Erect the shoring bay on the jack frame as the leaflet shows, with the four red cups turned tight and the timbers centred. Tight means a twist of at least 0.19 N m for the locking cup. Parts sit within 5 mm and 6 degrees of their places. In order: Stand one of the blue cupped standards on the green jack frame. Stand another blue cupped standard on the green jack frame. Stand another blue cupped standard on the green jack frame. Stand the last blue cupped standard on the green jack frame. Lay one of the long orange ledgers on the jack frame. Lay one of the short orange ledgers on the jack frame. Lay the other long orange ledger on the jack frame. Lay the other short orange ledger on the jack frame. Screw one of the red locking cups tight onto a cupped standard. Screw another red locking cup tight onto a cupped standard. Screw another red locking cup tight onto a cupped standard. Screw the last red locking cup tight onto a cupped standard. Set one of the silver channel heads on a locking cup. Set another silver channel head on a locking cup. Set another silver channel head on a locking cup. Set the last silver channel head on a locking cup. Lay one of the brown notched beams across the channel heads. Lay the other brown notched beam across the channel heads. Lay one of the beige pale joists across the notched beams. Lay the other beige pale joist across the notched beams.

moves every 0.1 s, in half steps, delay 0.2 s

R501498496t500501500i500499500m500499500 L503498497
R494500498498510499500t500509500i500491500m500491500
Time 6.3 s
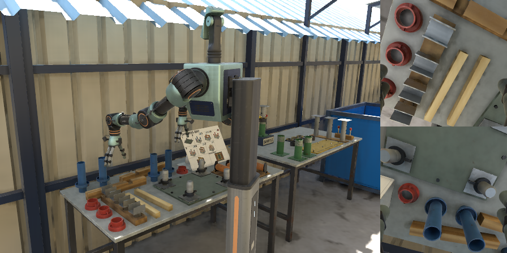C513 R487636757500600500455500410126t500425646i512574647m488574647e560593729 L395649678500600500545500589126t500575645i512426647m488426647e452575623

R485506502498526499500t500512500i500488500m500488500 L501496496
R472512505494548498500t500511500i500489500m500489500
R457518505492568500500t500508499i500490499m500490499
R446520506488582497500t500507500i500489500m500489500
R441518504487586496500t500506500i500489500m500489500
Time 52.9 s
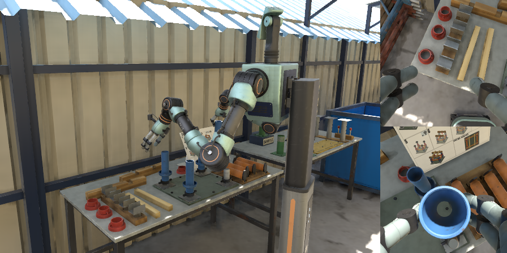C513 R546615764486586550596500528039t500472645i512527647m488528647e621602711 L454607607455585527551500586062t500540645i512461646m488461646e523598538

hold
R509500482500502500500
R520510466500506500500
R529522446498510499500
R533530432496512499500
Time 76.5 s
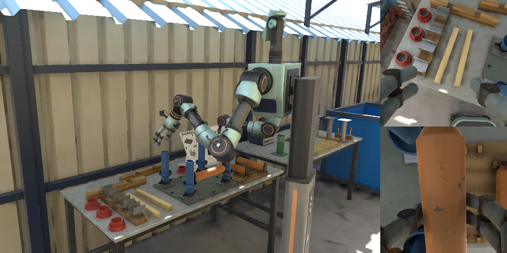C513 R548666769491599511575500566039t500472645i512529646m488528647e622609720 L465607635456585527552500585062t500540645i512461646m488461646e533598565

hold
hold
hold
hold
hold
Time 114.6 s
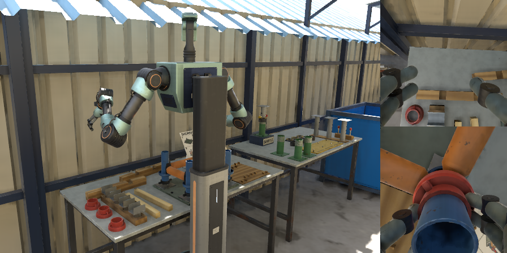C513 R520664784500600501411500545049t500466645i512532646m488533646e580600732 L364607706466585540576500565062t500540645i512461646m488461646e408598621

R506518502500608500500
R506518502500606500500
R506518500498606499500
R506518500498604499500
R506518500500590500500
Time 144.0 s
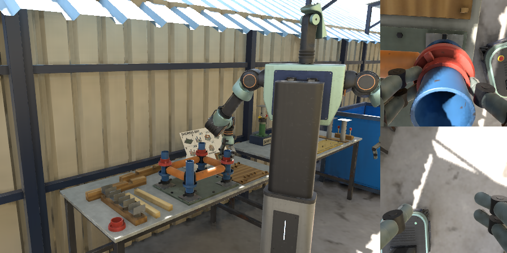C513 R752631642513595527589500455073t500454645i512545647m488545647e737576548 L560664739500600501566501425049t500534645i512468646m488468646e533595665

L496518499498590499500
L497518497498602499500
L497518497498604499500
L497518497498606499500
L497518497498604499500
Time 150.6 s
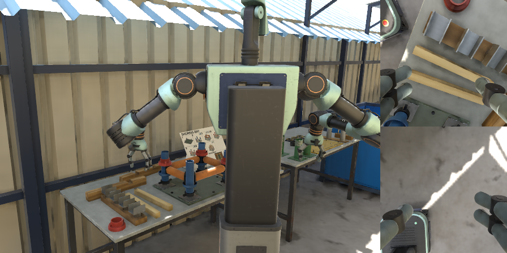C513 R652631639501596530600500497073t500454645i512545647m488545647e680576547 L433646639500600499410500543076t500547646i512454647m488454647e430581561

L438584416502490499500
L441586421502490501500
L444590424500490500500
L449596430500490500500
L456594440502492501500
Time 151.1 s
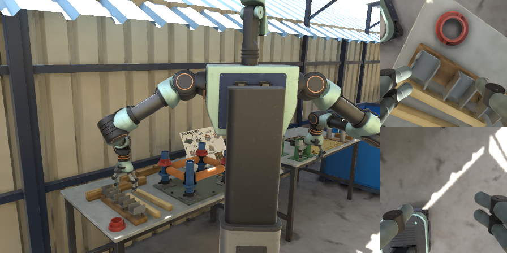C513 R652631639501596530600500497073t500454645i512545647m488545647e680576547 L417668618501600500406501534076t500547646i512454647m488454647e425573549

L472578459
L487558480499498502500
L498530493
hold
hold
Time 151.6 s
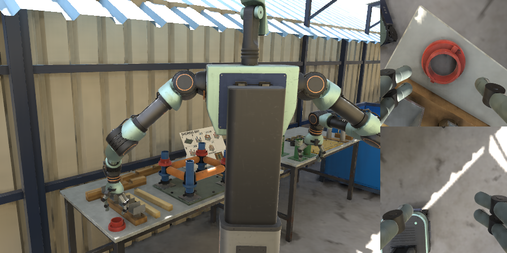C513 R652631639501596530600500497073t500454645i512545647m488545647e680576547 L409689608501600500404501529075t500547646i512454647m488454647e433585547

L501498498
L499500498
L500512500500498500500
L502526501500496500500
L502544501500496500500
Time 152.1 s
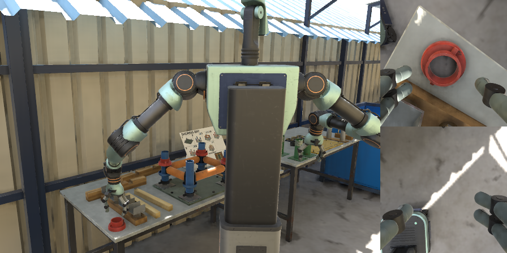C513 R652631639501596530600500497073t500454645i512545647m488545647e680576547 L409690607500600500404500529075t500547646i512454647m488454647e434586548

L500554500502496501500t500497500i500504500m500504500
L502546501i500505500m500505500
L501532498t500497500m500505500
L501516498499500502500t500496500i500505500m500505500
Lt500496500i500505500m500505500
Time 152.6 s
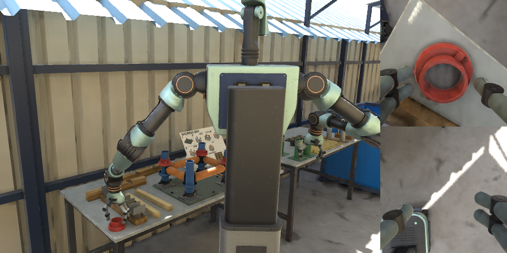C513 R652631639501596530600500497073t500454645i512545647m488545647e680576547 L409702608501600500403501526070t500545646i512458647m488457647e442593555

L501498498t500495500i500505500m500505500
Lt500495500i500505500m500505500
Lt500495500i500505500m500505500
Lt500495500i500505500m500505500
Lt500495500i500505500m500505500
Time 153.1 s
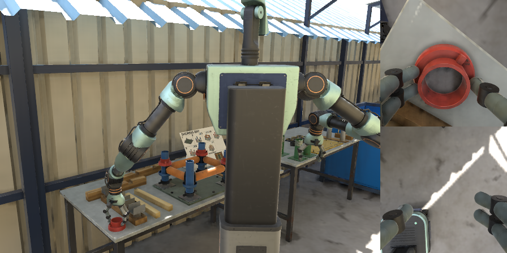C513 R652631639501596530600500497073t500454645i512545647m488545647e680576547 L409703608500600500403500526058t500539646i512464647m488464647e443594556

Lt500500499i500505500m500501500
R501498498 Lt500494499i500504499m500504499
Lt500482496i500513497m500513497
L498490499t500471491i500521494m500522494
L498476499t500468489i500523493m500524493
L500452500500492500500i500525493m500525493
L502430499500476500500
L505416504500462500500t500470490
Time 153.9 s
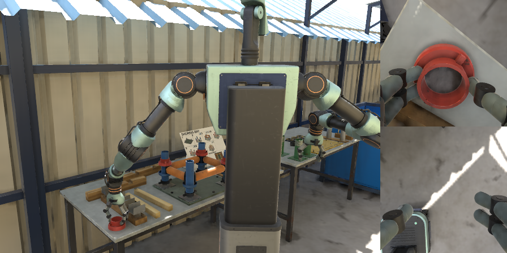C513 R652631639501596530600500497073t500454645i512545647m488545647e680576547 L409702608500600500403500526049t500534645i512468647m488467646e442594555

L512412510500450500500
L522420517501444498500
L532434526501444498500
L547438540498440499500
L563440557498432499500
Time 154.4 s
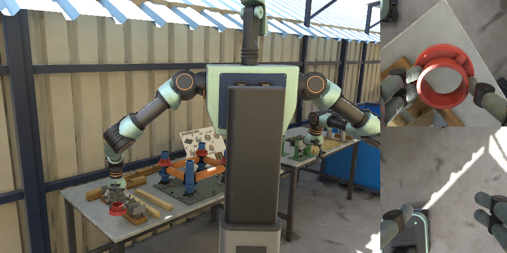C513 R652631639501596530600500497073t500454645i512545647m488545647e680576547 L411682610500600500401500490049t500534645i512468647m488467646e430580546

L576442571501424498500
L586444580501418498500
L587446582500416500500
L589448585500416500500
L592450586501414498500
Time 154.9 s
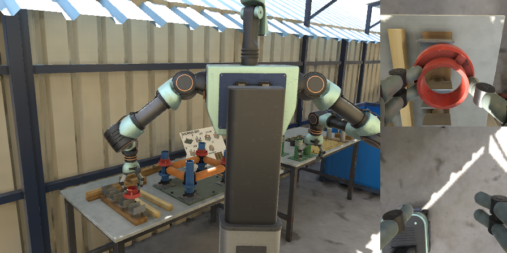C513 R652631639501596530600500497073t500454645i512545647m488545647e680576547 L429667626501600499427500432049t500534645i512468647m488467646e432583551

L589452585501416498500
L588450587501416498500
L590448587501416498500
L589450585500418500500
L589452585502418501500
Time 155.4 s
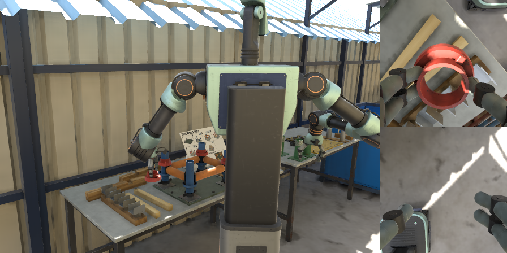C513 R652631639501596530600500497073t500454645i512545647m488545647e680576547 L453654650502600500497500400049t500534645i512468647m488467646e452599571

L589452583502416501500
L590452581500416500500
L595454576500418500500
L598462566500422500500
L590474550499432502500
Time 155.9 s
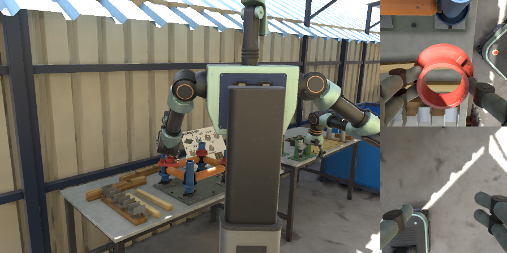C513 R652631639501596530600500497073t500454645i512545647m488545647e680576547 L477642674501600501569500427049t500534645i512468647m488467646e477600595

L576486533498446501500
L552500516498464499500
L523514506500482500500
L506516502
L499508498
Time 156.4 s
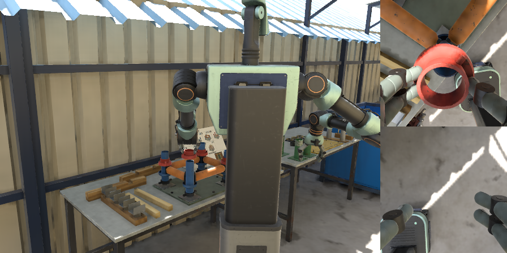C513 R653631639501596529600500497073t500454645i512545647m488545647e680576547 L499638686500600499597500475049t500534645i512468647m488467646e496593608

L499498498502500499500
L499496498
hold
hold
hold
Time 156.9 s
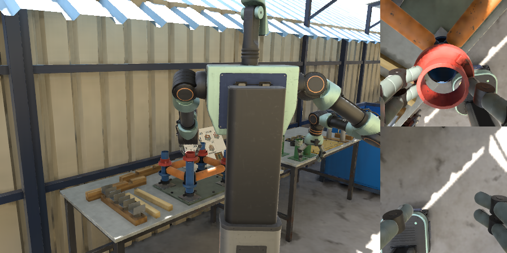C513 R653631639501596530600500497073t500454645i512545647m488545647e680576547 L500640687500600500598500478049t500534645i512468647m488467646e497593608

L495494496
hold
hold
hold
L499508498499500502500
L499520498
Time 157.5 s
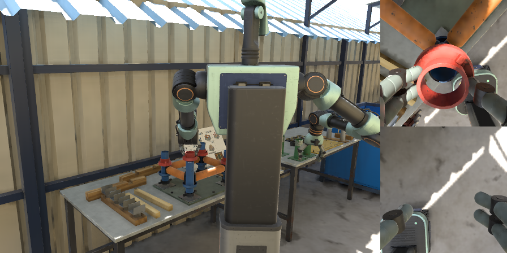C513 R652631639501596530600500497073t500454645i512545647m488545647e680576547 L499640687500600500597500478049t500534645i512468647m488467646e496593608

L499530498
L499534498
L499536498
L499536498
L499540498
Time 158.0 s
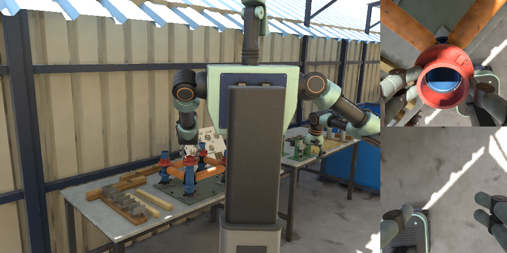C513 R653631639501596530600500497073t500454645i512545647m488545647e680576547 L499648687499600499597500478049t500534645i512468647m488467646e497594608

L499544498
L499548498
L499544498
L499534498
L499520498
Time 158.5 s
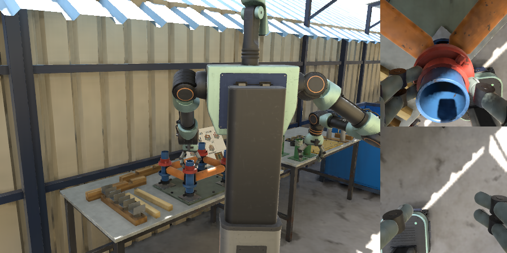C513 R653631639501596530600500497073t500454645i512545647m488545647e680576547 L499661687500600499597500478049t500534645i512468647m488467646e497593608

L497516495
hold
hold
hold
L499514498498514499500
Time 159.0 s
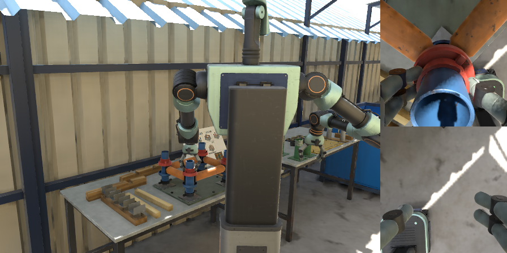C513 R653631639501595530600500497073t500454645i512545647m488545647e680576547 L499663687499600500598501478049t500534645i512468646m488467646e496592609

L499514496500536500500
L499516496500566500500
L499516498498590499500
L497516497498602499500
L497516497500604500500
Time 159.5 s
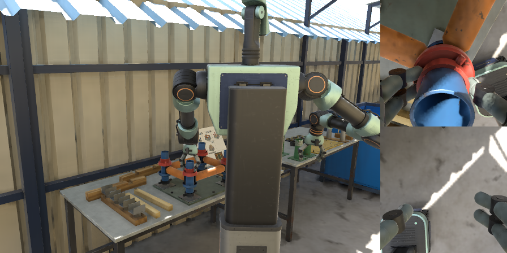C513 R653631639501595530600500497073t500454645i512545647m488545647e679576547 L499664687499600501584501446049t500534645i512468646m488467646e497593609

L499516498500604500500
L499518498499606502500
L499518498499606502500
L499518498498608499500
L499518498498608499500
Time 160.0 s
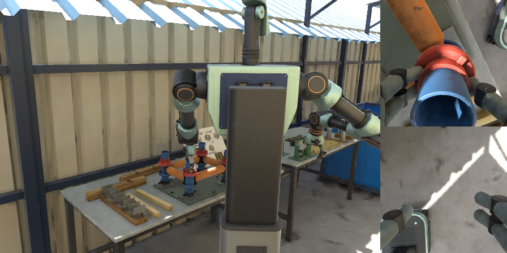C513 R653631639501595530600500497073t500454645i512545647m488545647e680576547 L499664687499600501505501400049t500535645i512469646m488468646e496593608

L499518498500606500500
L499520498500604500500
L498520499498604499500
L498520499498604499500
L498522499501602498500
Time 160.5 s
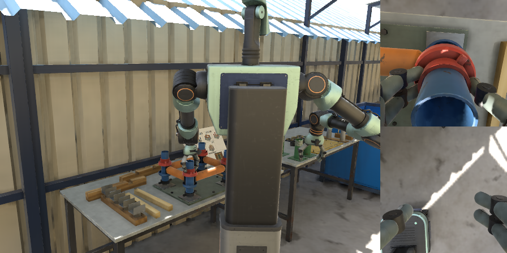C513 R653631638501595530600500497073t500454645i512545647m488545647e680576547 L499664687500600501420500440049t500535645i512470646m488469646e496593609

L498522499501588498500
L498522499498572499500
L500524500498554499500
L500524500498540499500
L500524500500522500500
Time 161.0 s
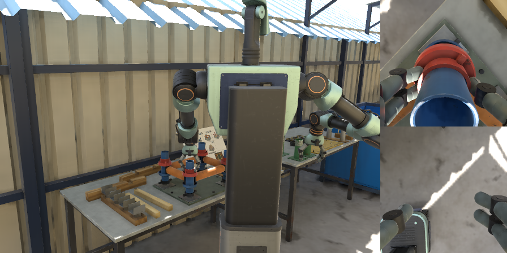C513 R653631638501595530600500497073t500454645i512545647m488545647e680576547 L499665687500600500401500514049t500535645i512469646m488469646e496592609

L500522500500510500500
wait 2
L498524499t500483497i500512498m500512498
Lt500501500i500501500m500501500
L501522498t500502500i500499500m500499500
Lt500503500i500498501m500498500
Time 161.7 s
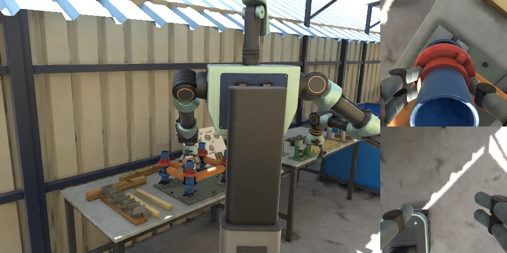C513 R653631638501595530600500497073t500454645i512545647m488545647e680576547 L499665687500600501403500526049t500535645i512469646m488469646e496592609

L498518499t500502500i500495501m500495501
L496512499t500506500i500488502m500488502
L497492497t500509500i500485502m500485502
L499464496t500510501i500484502m500484502
L499426496500500500500t500503501i500492501m500491501
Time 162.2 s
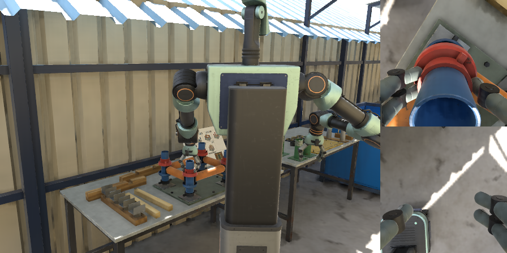C513 R653631639501595530600500497073t500454645i512545647m488545647e680576547 L499665687501600500404501528055t500539645i512467645m488467645e496592609

L497406487500502500500t500499500i500499500m500499500
L486424461498508501500t500497500i500503500m500503500
L469456440495514503500t500496500
L438490423493520502500t500496500i500505500m500505500
L416518414491524504500t500497500i500502500m500502500
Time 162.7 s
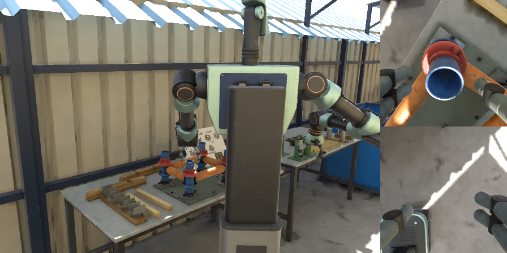C513 R653631639501596529600500497073t500454645i512545647m488545647e680575547 L499649684500600500405500530074t500546645i512454647m488454647e496596605

L400536412488524505500t500489499i500508499m500508499
L401540416488524507500t500497500i500502500m500502500
L399542414485524508500t500490499i500509499m500509499
L399540414485522510500t500505500i500499500m500499500
L399538414485522510500
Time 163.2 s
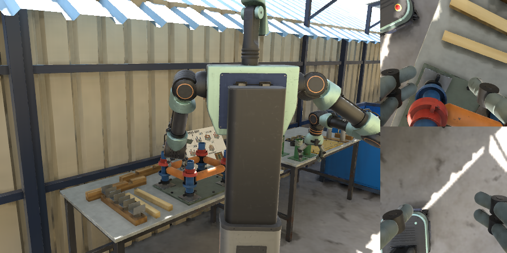C513 R652631639501596530600500497073t500454645i512545647m488545647e680576547 L477653662495600492413500549059t500537645i512461646m488461646e480605588

L401538416484520512500
L401540415484520512500
L403542415484522512500
L408550421486520513500
L416556427488518513500
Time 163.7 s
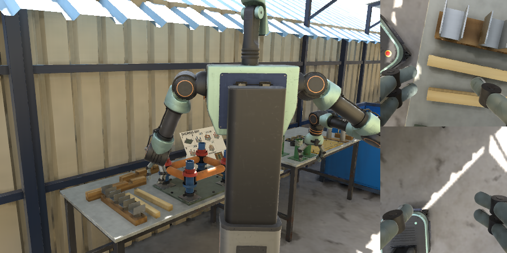C513 R652631639501596530600500497073t500454645i512545647m488545647e680576547 L450664640483597480424500565064t500541645i512461646m488460646e463604572

L442556447491512510500
L471548471496506505500
L489530489
L497510495499502502500
hold
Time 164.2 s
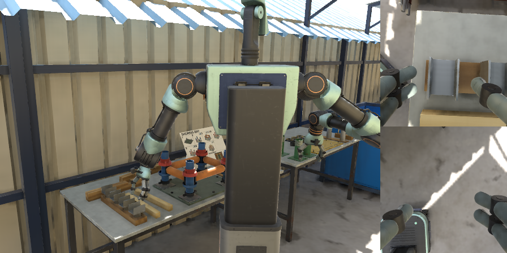C513 R652631639501596530600500497073t500454645i512545647m488545647e680576547 L432678624471592475434500575064t500542645i512460646m488460646e456603562

L501498498
hold
hold
L502500501
hold
